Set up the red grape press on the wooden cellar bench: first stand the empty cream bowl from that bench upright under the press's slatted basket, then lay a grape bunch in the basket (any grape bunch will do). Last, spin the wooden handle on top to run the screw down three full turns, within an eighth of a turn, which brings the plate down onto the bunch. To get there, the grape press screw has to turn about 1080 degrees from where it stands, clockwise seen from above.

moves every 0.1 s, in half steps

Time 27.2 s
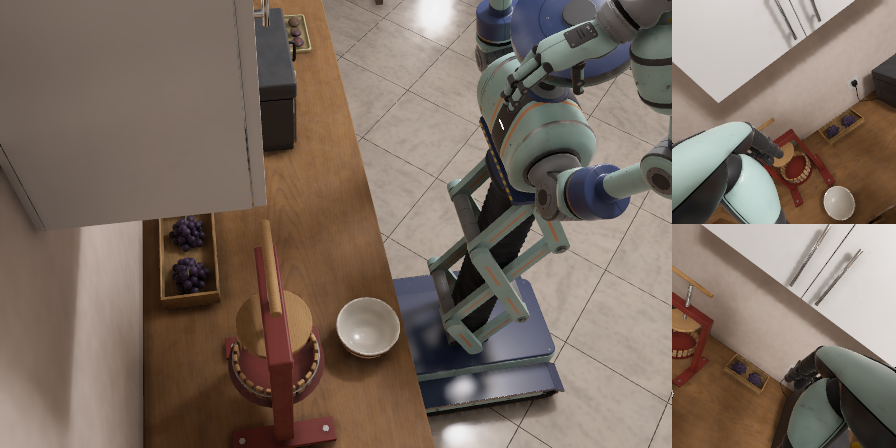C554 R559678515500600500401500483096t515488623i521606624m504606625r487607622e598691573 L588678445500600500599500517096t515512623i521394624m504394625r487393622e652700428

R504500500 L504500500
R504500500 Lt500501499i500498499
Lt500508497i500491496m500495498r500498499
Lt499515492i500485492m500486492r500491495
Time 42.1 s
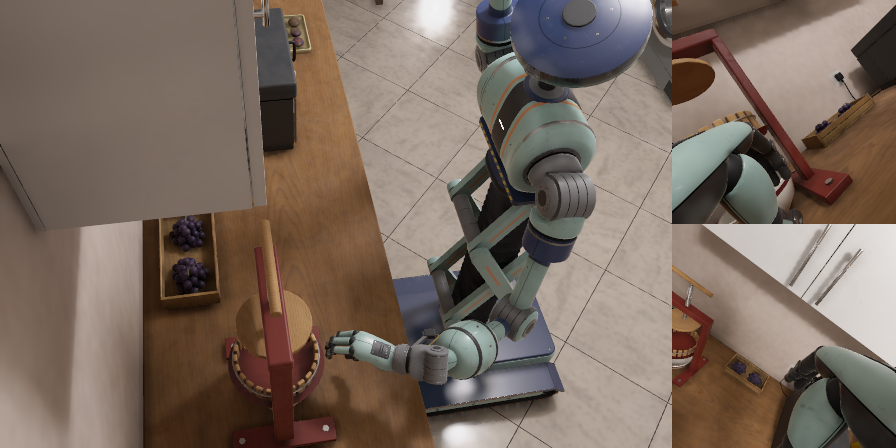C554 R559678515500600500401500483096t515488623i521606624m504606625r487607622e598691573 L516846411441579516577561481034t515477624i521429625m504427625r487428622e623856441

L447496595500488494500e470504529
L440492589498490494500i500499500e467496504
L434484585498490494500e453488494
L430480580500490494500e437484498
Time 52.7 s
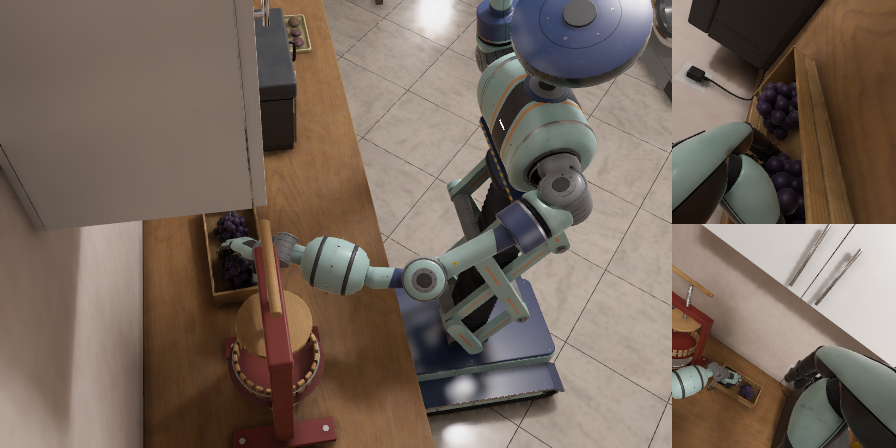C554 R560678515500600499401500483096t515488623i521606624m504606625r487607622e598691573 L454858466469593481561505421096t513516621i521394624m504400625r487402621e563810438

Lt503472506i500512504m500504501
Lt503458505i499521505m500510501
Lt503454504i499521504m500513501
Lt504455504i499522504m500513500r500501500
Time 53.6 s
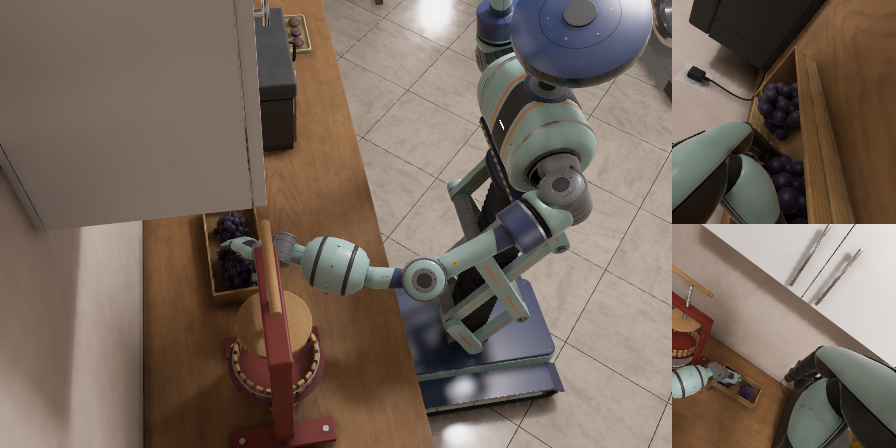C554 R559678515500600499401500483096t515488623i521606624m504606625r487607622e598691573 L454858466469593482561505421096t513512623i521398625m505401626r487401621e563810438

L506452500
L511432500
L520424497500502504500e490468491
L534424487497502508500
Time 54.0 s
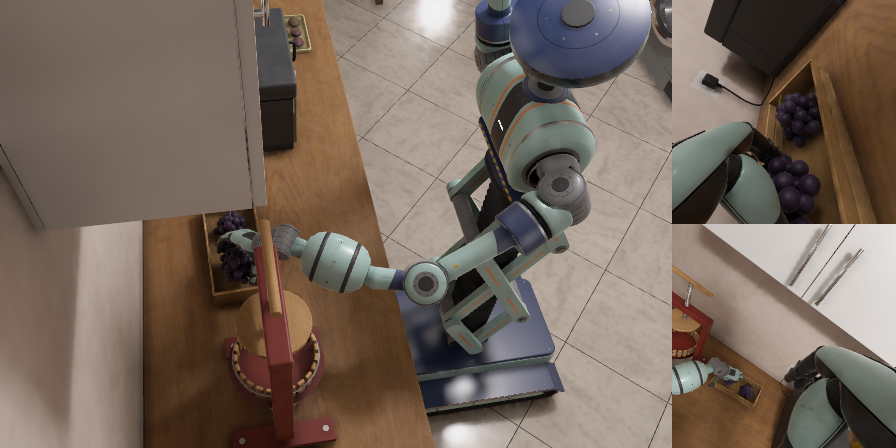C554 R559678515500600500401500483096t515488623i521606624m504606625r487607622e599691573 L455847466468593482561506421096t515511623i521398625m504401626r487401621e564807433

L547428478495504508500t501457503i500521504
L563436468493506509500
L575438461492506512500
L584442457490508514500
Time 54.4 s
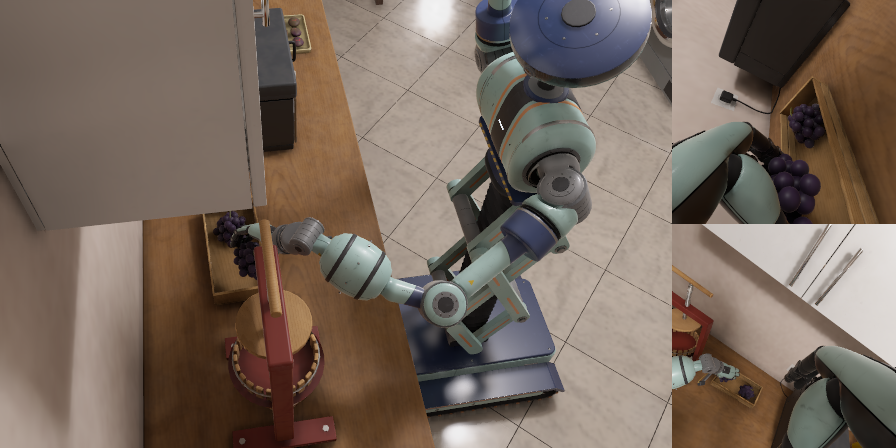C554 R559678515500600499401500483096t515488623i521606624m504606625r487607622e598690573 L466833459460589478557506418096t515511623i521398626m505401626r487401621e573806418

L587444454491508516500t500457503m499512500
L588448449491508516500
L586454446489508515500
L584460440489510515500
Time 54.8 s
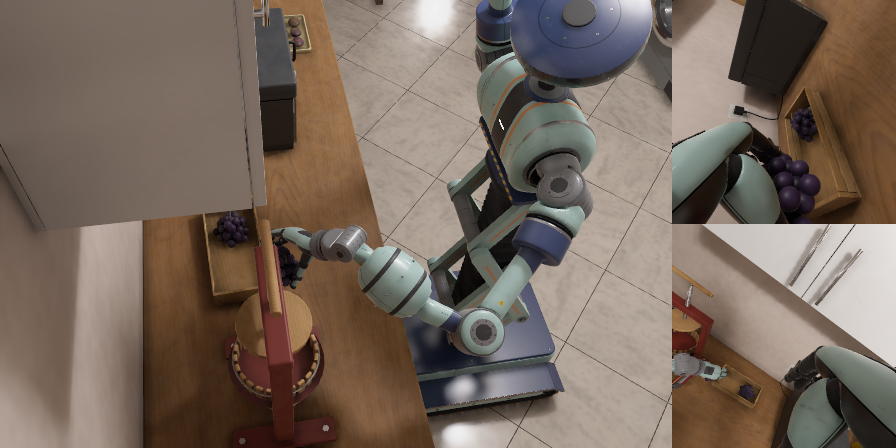C554 R559678515500600499401500483096t515488623i521606624m504606625r487607622e598690573 L484822449448581474552506415096t515511623i521398626m504401626r487401621e590804402

L582462434489510517500
L580464429489508517500t499458503
L574464425487508518500
L568464420487508518500
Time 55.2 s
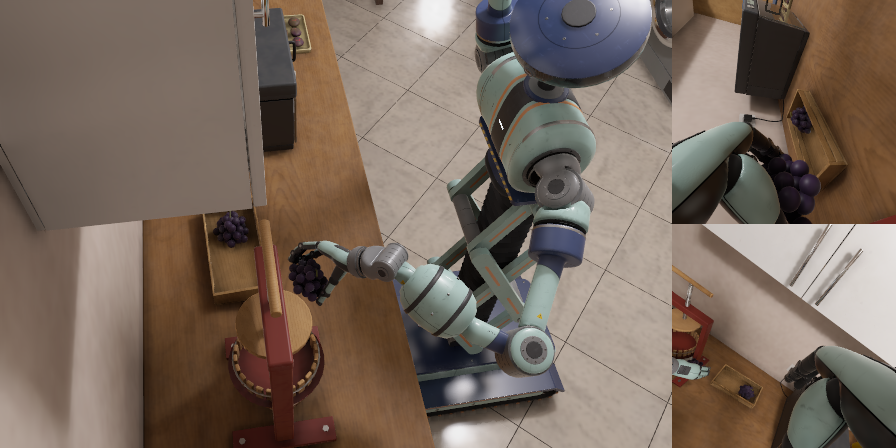C554 R559678514500600500401500483096t515488623i521606624m504606625r487607622e598691573 L499814434436572472545504411096t514511623i521398626m504401626r487401621e611798389

L561466414489510517500
L550466408489510517500
L541464405489508517500
L531466413490506514500
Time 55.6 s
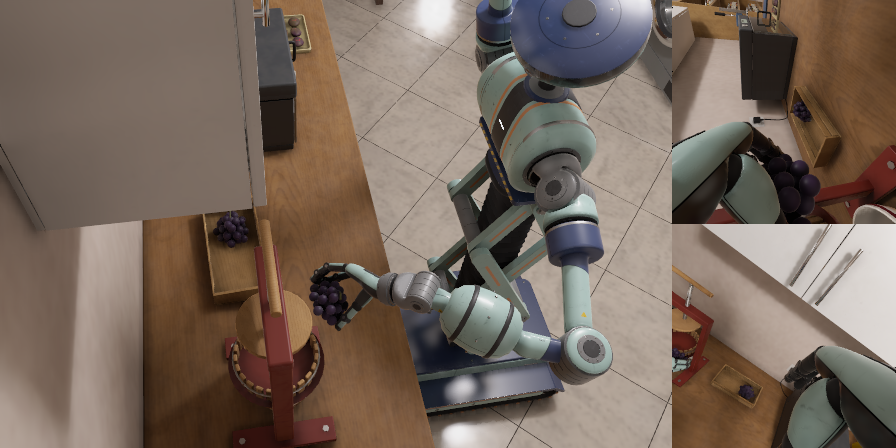C554 R559678515500600499401500483096t515488623i521606624m504606625r487607622e598691573 L510807416426560471538502407096t514511623i521398626m504401626r487402621e632785383

L523470427492504512500
L516478447493504509500
L510484464496502506500
L506492483497502503500
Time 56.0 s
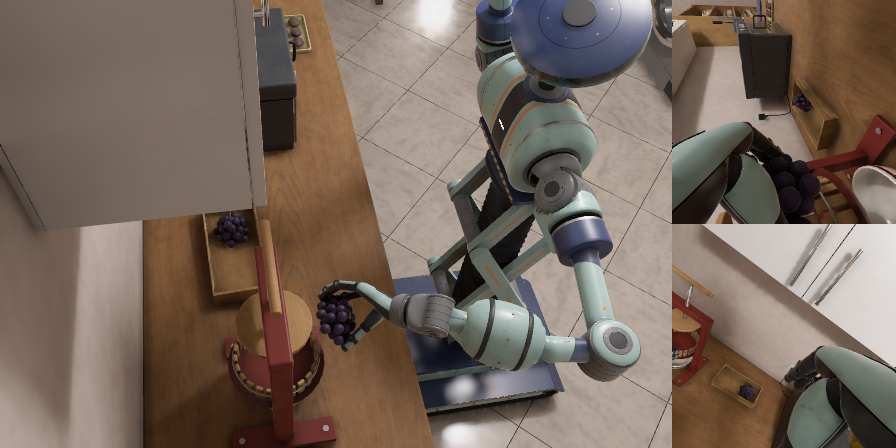C554 R559678515500600499401500483096t515488623i521606624m504606625r487607622e598691573 L512802404421554471535500406096t514511623i522398626m504401626r487402621e640778382

hold
hold
hold
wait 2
L508496499
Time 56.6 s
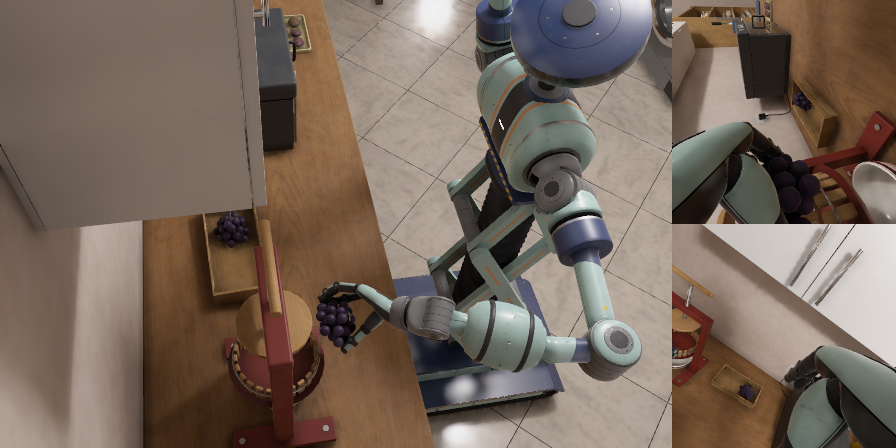C554 R559678515500600500401500483096t515488623i521606624m504606625r487607622e598691573 L512802403421553470534499406096t514511623i522398626m504401626r487402621e640778382

hold
Lt499459503m500513500
hold
hold
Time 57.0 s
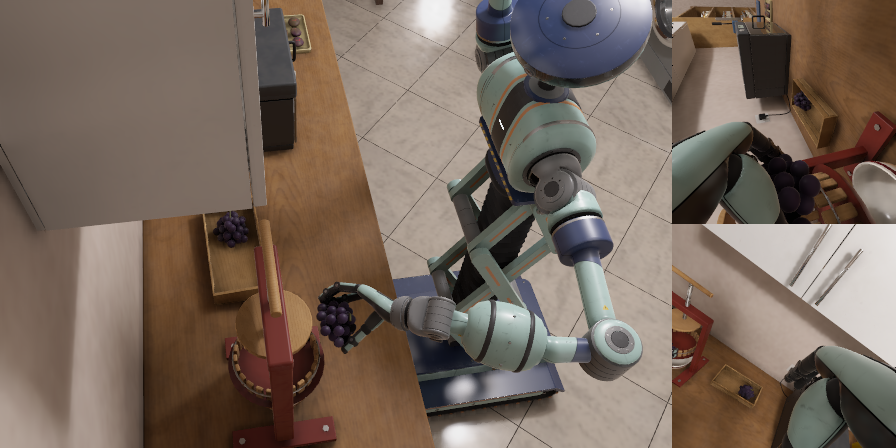C554 R559678515500600500401500483096t515488623i521606624m504606625r487607622e598691573 L512801403421553471534499406096t513511623i522398626m505401626r487402621e640778382

L497496497501500502500
L486494492
L469492486498500505500
L455490479497500508500e430554507
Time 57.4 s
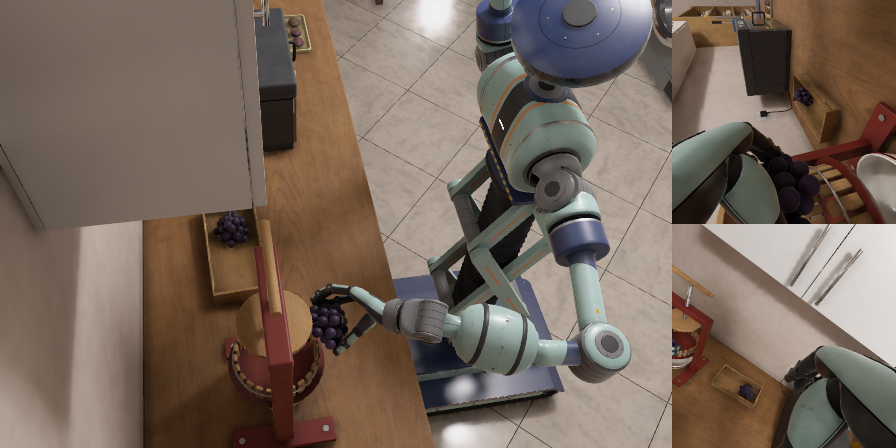C554 R559678515500600500401500483096t515488623i521606624m504606625r487607622e598691573 L507801401419551470534500406096t513511623i522398626m505401626r487402621e636781382

L446490478499500509500
L446490478499500509500
L452496480498500507500t501460503
L458502484
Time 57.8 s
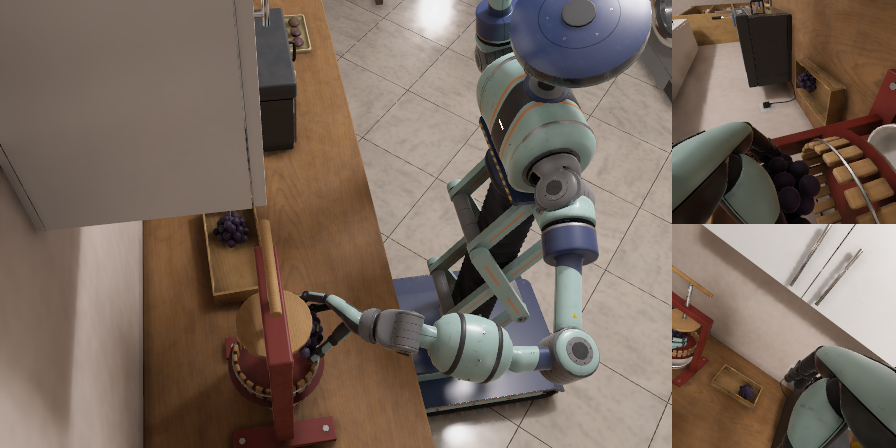C554 R559678514500600499401500483096t515488623i521606624m504606625r487607622e598691573 L495800396417547470534501406096t513511623i522398626m505401626r487402621e625789384

L463508486500498500500
L468514489500498496500
L472518489503500490500
L475522490505500485500
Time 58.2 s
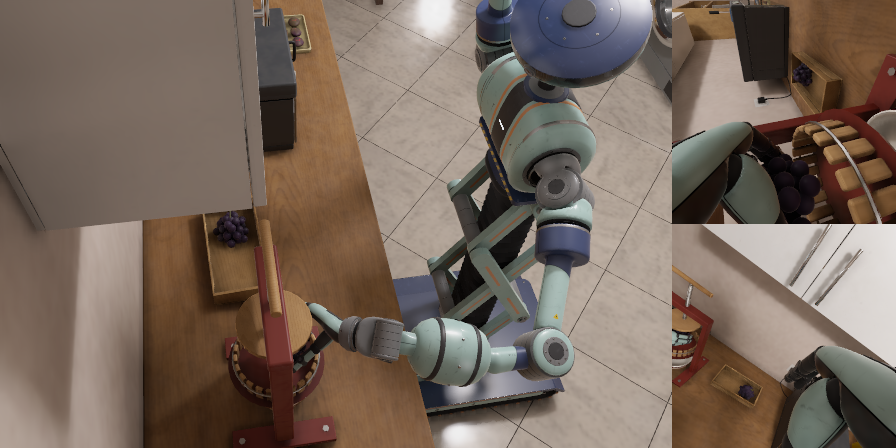C554 R559678515500600499401500483096t515488623i521606624m504606625r487607622e598691573 L487805393419552471534501406096t513511623i522398626m505401626r487402621e615794387

L477524491506500483500
L480526493505500481500
L483524494505500481500
L485522495506498483500
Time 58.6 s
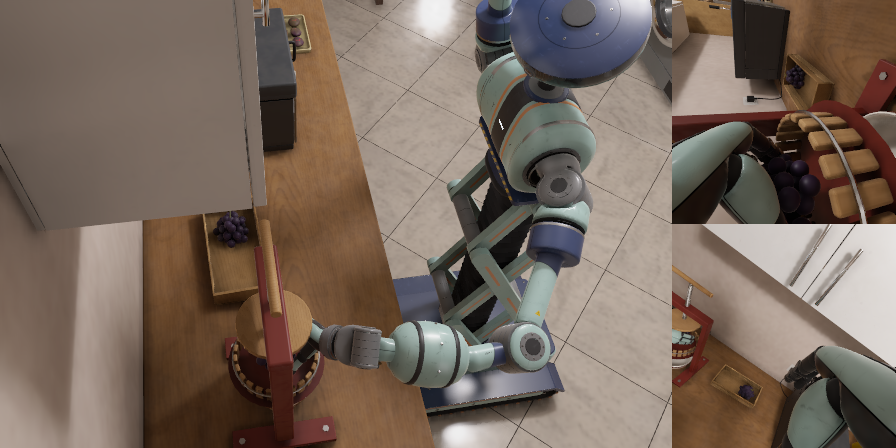C554 R559678514500600500401500483096t515488623i521606624m504606625r487607622e598691573 L482811391428564474534501406096t513511623i522398626m505401626r487402621e605795391

L490520495505498485500
L495518498502500489500
L499514498502500493500
L503512501
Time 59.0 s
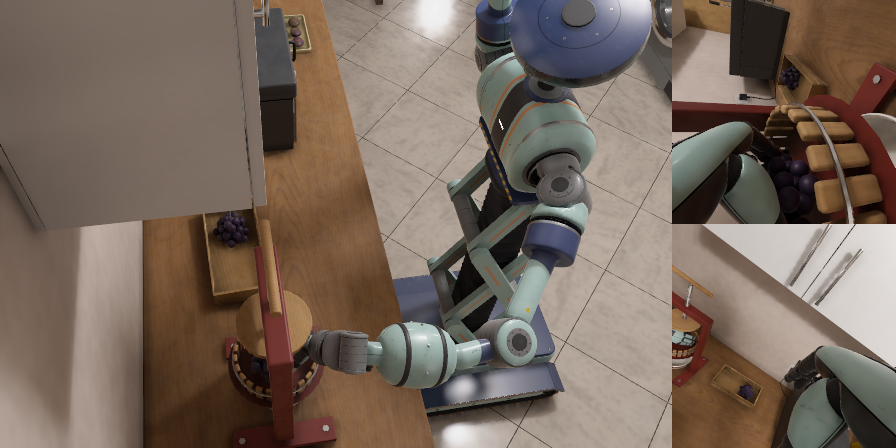C554 R559678515500600500401500483096t515488623i521606624m504606625r487607622e598691573 L480816390433570476534500406096t513511623i522398626m505401626r487402621e599795393

L504508500
L504504500500500500500t501471504i499515503m500510500
Lt501490502i500505501m500504500
L507502502t501500500i501500500m500499500
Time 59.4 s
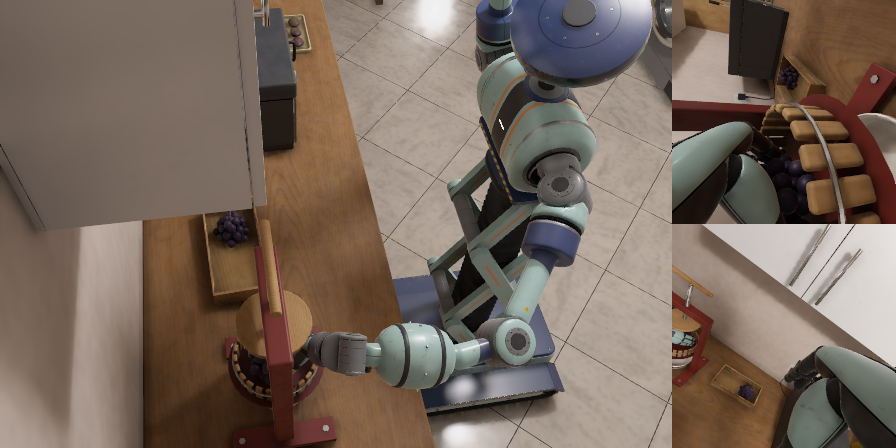C554 R559678515500600499401500483096t515488623i521606624m504606625r487607622e598691573 L480818390433570476534500406096t513513622i521398625m505401626r487402621e598796394

L506500500500498500500t500499500i501500500r500499500
Lt500498501i501499500m500499500r500498500
Lt500502500i500495499m500496500r500496500
L505498502t501504498i500491496m499492498r500490499
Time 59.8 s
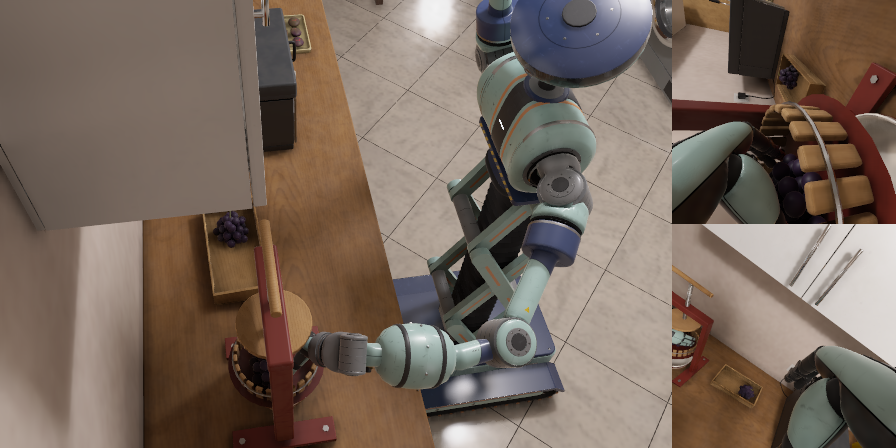C554 R559678515500600499401500483096t515488623i521606624m504606625r487607622e598691573 L480818390433571476534500406096t514514622i522397625m505398626r487398621e599796394

Lt501503499i499493497m499493498
Lt501501500i500496498
hold
Lm500499500
Li500496498
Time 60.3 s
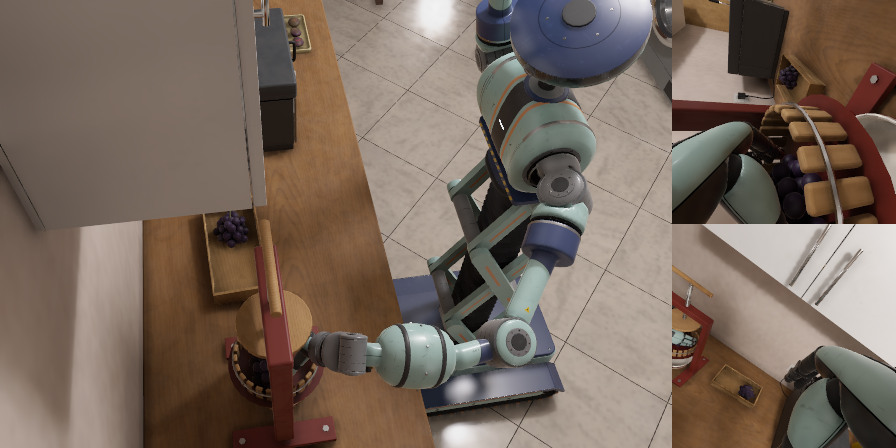C554 R559678515500600499401500483096t515488623i521606624m504606625r487607622e598691573 L480818390433571476534500406096t515515622i521396625m504391624r487391620e599796394

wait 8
L503498501
hold
hold
hold
L505492502
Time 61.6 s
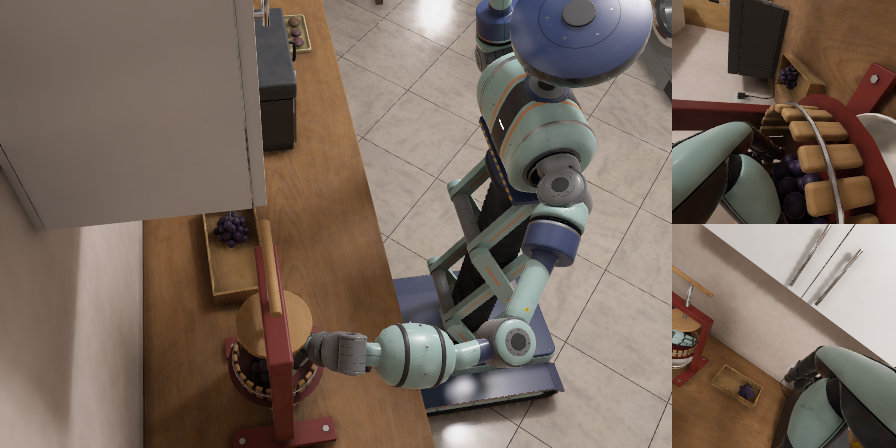C554 R559678515500600499401500483096t515488623i521606624m504606625r487607622e598691573 L480818390433571476534500406096t515515622i521396625m504391624r487391620e598796394

L505486502499500503500
L510478503497500510500
L517470504495500515500
L526462507495500519500
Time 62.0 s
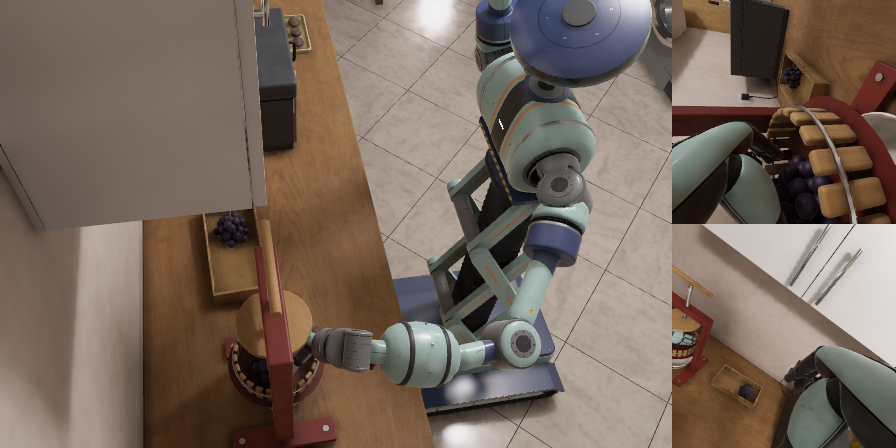C554 R559678515500600499401500483096t515488623i521606624m504606625r487607622e598691573 L481813391429566474534500406096t515515622i521396625m504391624r487391620e602796392

L537458512493500522500e531498486
L551458517493500520500
L565460520494500517500
L576464526498500511500
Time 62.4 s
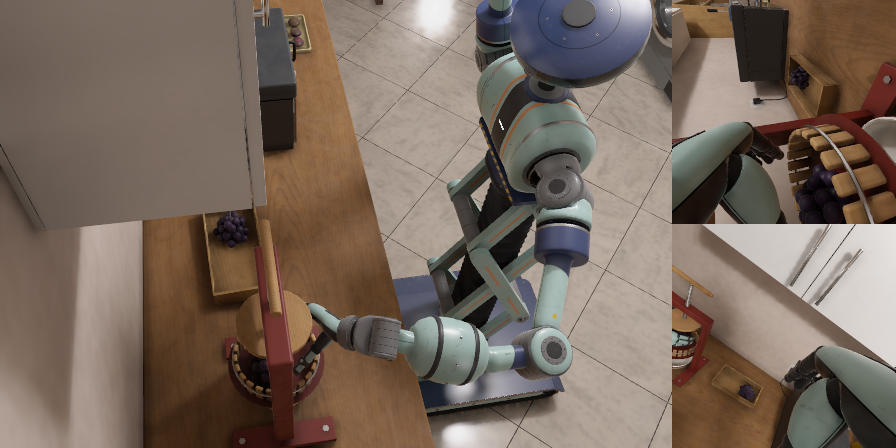C554 R559678515500600500401500483096t515488623i521606624m504606625r487607622e599691573 L490804394421554471535500406096t515515622i521396625m504391624r487391620e616793386

L581470533
L570484544502502499500
L553498555
L526516569501504497500
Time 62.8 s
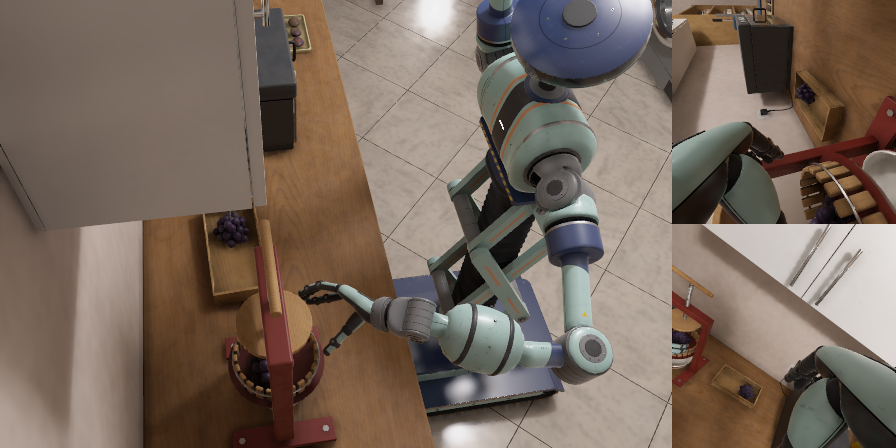C554 R559678515500600500401500483096t515488623i521606624m504606625r487607622e598691573 L504801404420553471534500406096t515515622i521396625m504391624r487391620e631785383

L503530580501504497500
L487538589502504499500
L480542593500506500500
L479544596e422554526
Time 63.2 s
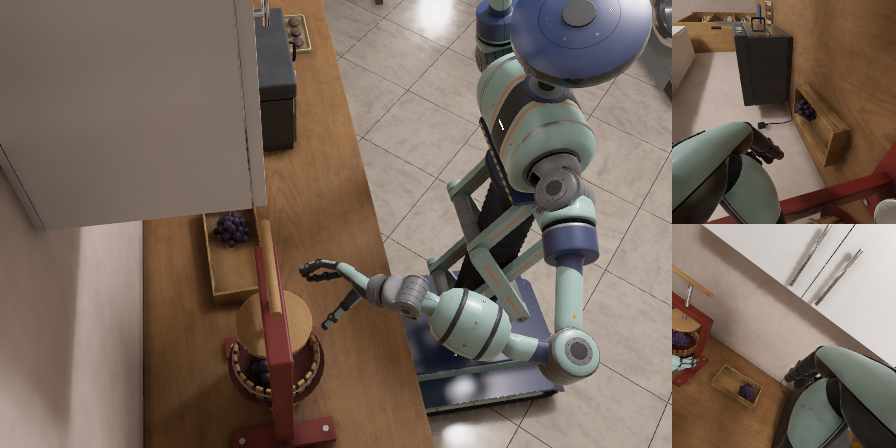C554 R559678515500600500401500483096t515488623i521606624m504606625r487607622e598691573 L501809422420554474531500405096t515515622i521396625m504391624r487391620e624792385

L478544594500504500500e420558533
L478542594500504500500e422558536
L478546594502506499500e421564545
L477546592
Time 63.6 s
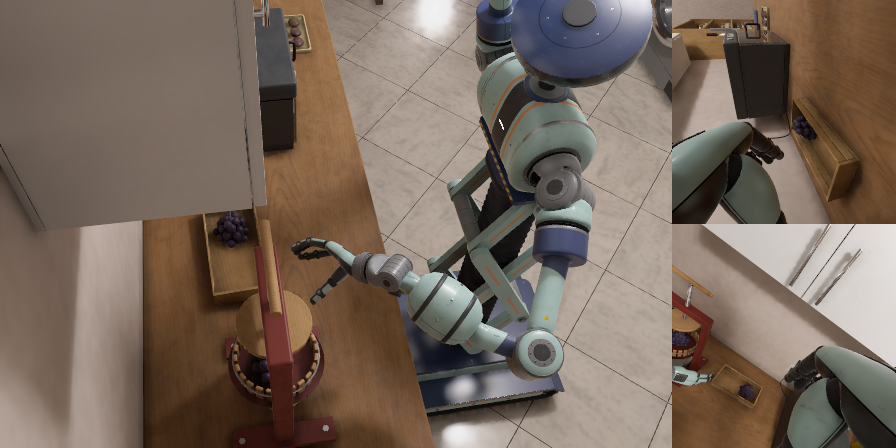C554 R559678515500600499401500483096t515488623i521606624m504606625r487607622e598691573 L495819442419554477528500404096t515515622i521396625m504391624r487391620e611802390

L477546590500504500500
L475546591499504498500
L476544593500504500500
L478546594500506500500
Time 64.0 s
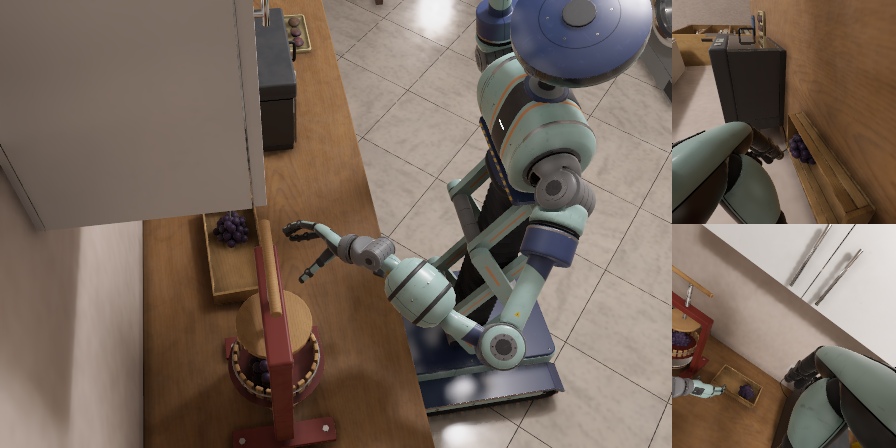C554 R559678515500600500401500483096t515488623i521606624m504606625r487607622e598691573 L489829461419555479525500403096t515515622i521396625m504391624r487391620e599814401

L477546592
L476546593500504500500
L477544590500504500500
L479540581500504500500
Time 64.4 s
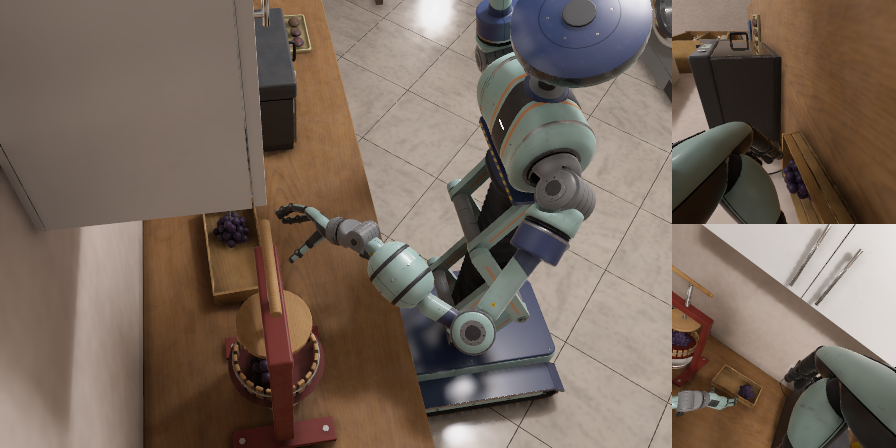C554 R559678515500600500401500483096t515488623i521606624m504606625r487607622e598691573 L483840481419556482522500402096t515515622i521396625m504391624r487391620e589824415

L483534568500504500500
L490524551
L496514534500502500500
L500506517
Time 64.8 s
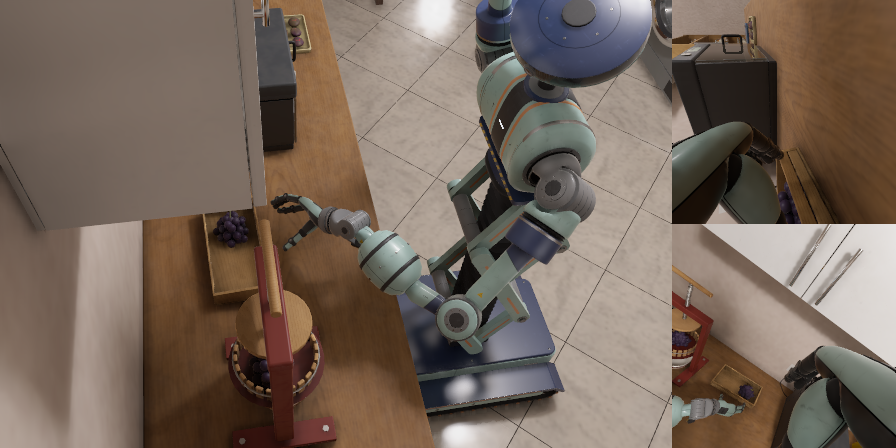C554 R559678515500600499401500483096t515488623i521606624m504606625r487607622e598691573 L479846492419556483520500402096t515515622i521396625m504391624r487391620e584828424

hold
hold
hold
L497502499
L489508498
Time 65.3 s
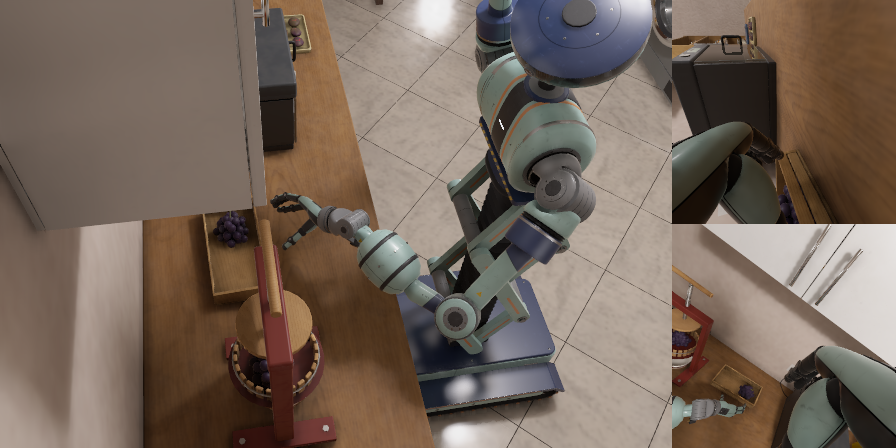C554 R559678515500600499401500483096t515488623i521606624m504606625r487607622e598691573 L478846492419556483520500402096t515515622i521396625m504391624r487391620e584828425

L479516495
L471522492
L467522491
L467516491
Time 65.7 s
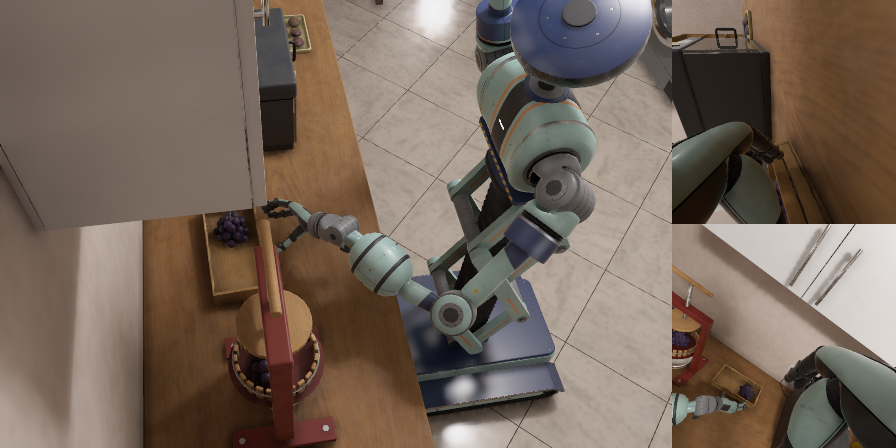C554 R559678515500600499401500483096t515488623i521606624m504606625r487607622e598691573 L472851491419556483520500402096t515515622i521396625m504391624r487391620e581827427

L467508493
L468504495
L464500495500502500500
L459502492500504500500t500499500
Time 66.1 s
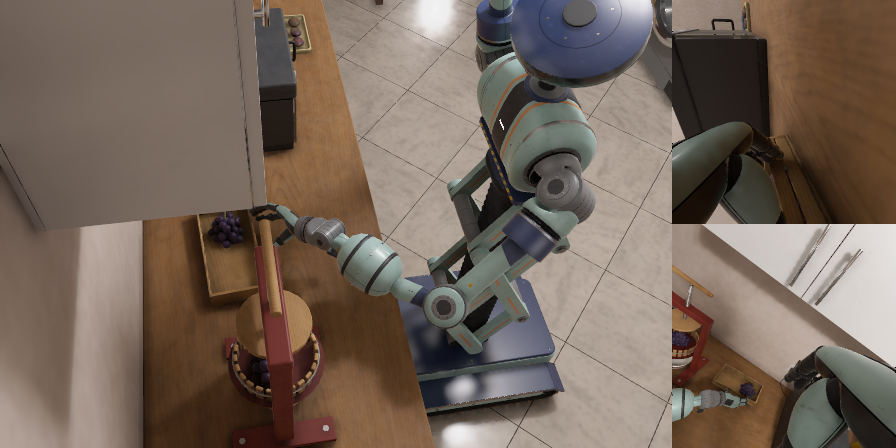C554 R560678515500600499401500483096t515488623i521606624m504606625r487607622e598691573 L464852489419556484519500402096t515516622i521396625m504391624r487391620e576823429

L452500493499504498500
L446500493499504498500
L444498489500504500500t500499500e449462552
L446496488498504501500e453472563
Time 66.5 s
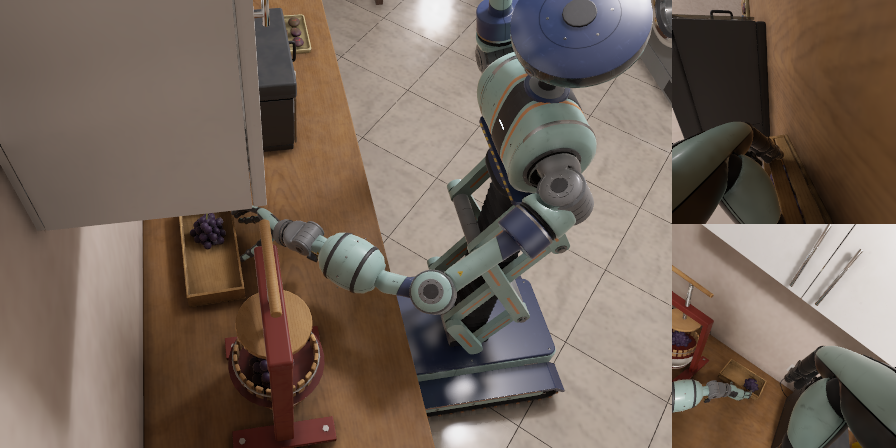C554 R559678515500600500401500483096t515488623i521606624m504606625r487607622e598691573 L452852487418556487516501401096t515515622i521396625m504390624r487391620e568815434

L456494491m500502500e459478567
L467494493498502501500e466484567
L481494496500502500500t499499500m500502501e473488559
L494496500m500502501
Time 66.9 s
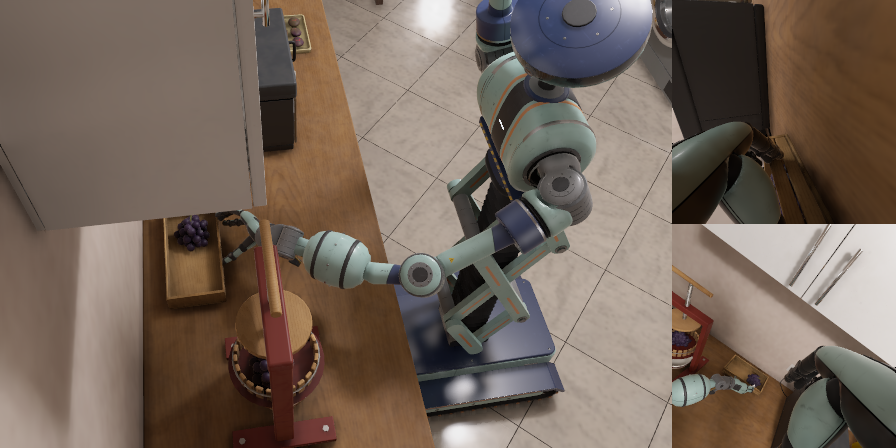C554 R559678515500600500401500483096t515488623i521606624m504606625r487607622e598690573 L443852485418556489513501401096t516515622i521396625m504391624r487391620e563811441

L503494501
hold
hold
L513490501
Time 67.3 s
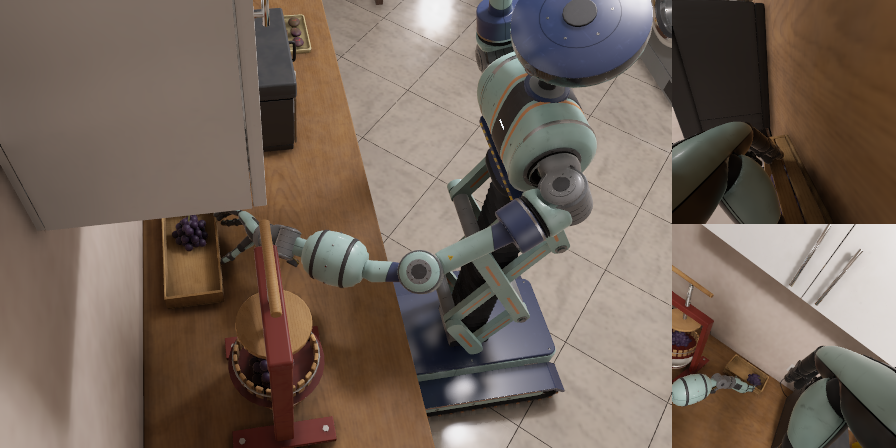C554 R559678515500600499401500483096t515488623i521606624m504606625r487607622e598690573 L442852485418556490513501401096t516514622i521396625m504391624r487391620e562811443

L522482502
L533470502500498500500t499500500
L544458498503496501500t500501500m500499500
L551444487507490502500
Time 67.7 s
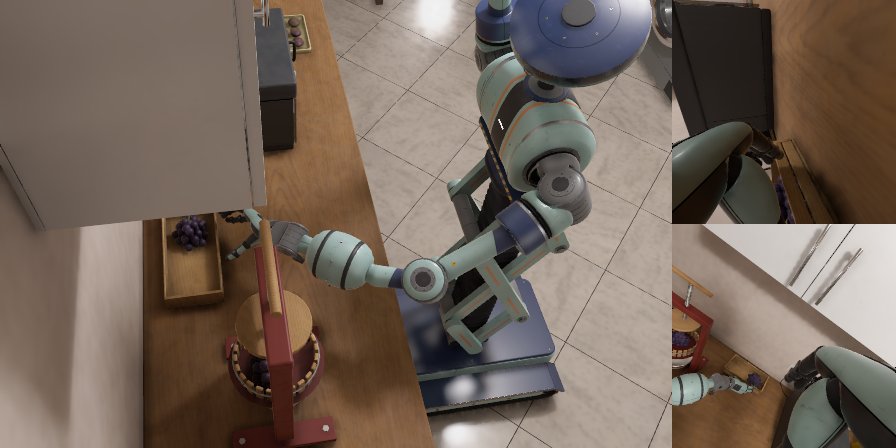C554 R559678515500600499401500483096t515488623i521606624m504606625r487607622e598690573 L447847485418556489515502401096t515515621i521396625m504392624r487391620e565810435

L555434475513486501500
L551424461519480504500
L548422452521478505500
L549418449523476504500
